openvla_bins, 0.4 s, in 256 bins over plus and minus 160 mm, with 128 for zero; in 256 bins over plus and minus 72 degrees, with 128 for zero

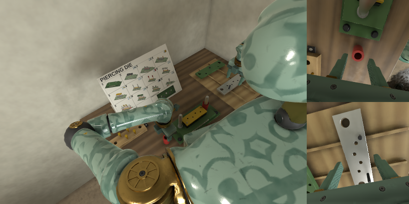R 476 -134 951, 12 60 79, 57 61 -55, 72. L 58 154 765, 12 60 79, 56 62 -55, 46. Base. Camera 779, -12 -60 -79

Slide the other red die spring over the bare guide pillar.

128 128 129 128 128 128 166 132 146 151 128 128 128 108 128 128 128
